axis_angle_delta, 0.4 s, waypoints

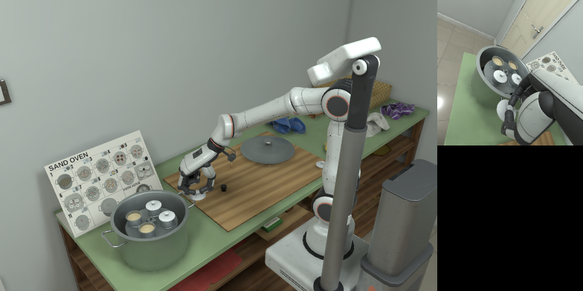R 480 240 188, 0 -2 -100, 52 86 -2, 2, tips 24 49 154, 26 81 156, 9 64 89, -15 61 79, -31 60 72. Base. Camera -504 925 1110, 67 -54 -51, -64 -77 -2

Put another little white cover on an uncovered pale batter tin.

position: 0.6 10.4 0.5; rotation: 0.79 -0.15 0.60 0.9; gripper: 0.0; thumb: 0.1 0.5 -0.2; index: 0.1 -0.5 -0.2; middle: 0.0 0.0 0.0; ring: 0.0 0.0 0.0; little: 0.1 -0.1 0.1
base: 0.0 0.0 0.0
